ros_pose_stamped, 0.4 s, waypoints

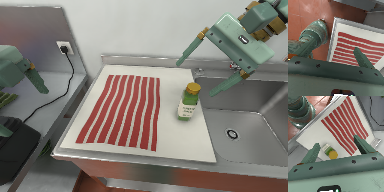R 368 -188 291, 14 49 -86, 64 62 45, 98. L 376 217 253, 1 0 -100, 96 -27 1, 110. Base. Head -10 46. Camera 146 -15 480, 69 -13 -72, -18 -98 0
right_pose: {position: {x: 0.3683, y: -0.1876, z: 0.2912}, orientation: {x: -0.347, y: -0.901, z: -0.260, w: 0.023}}
right_gripper: {position: 0.0982}
left_pose: {position: {x: 0.3760, y: 0.2171, z: 0.2527}, orientation: {x: 0.798, y: 0.602, z: 0.001, w: 0.002}}
left_gripper: {position: 0.1100}
base: {forward: 0.0000, left: 0.0000, turn_left: 0.000}
head: {pan: -0.181, tilt: 0.799}

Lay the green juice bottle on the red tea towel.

right_pose: {position: {x: 0.3795, y: -0.2564, z: 0.2597}, orientation: {x: -0.482, y: -0.788, z: -0.369, w: 0.104}}
right_gripper: {position: 0.0921}
left_pose: {position: {x: 0.3760, y: 0.2174, z: 0.2527}, orientation: {x: 0.798, y: 0.603, z: 0.001, w: 0.003}}
head: {pan: -0.179, tilt: 0.799}
